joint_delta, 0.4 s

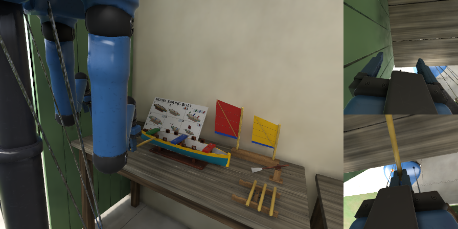R joints -50 -7 121 -6 -105 33, 310 21 114, 17 4 -98, 25 -97 0, 11. L joints 57 0 124 9 -113 -52, 304 501 173, 22 7 -97, 1 -100 -7, 94. Torso joints 764. Base. Camera -177 -715 529, 68 68 -26, 72 -69 7

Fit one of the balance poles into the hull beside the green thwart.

R510513486501502490489 B500500500
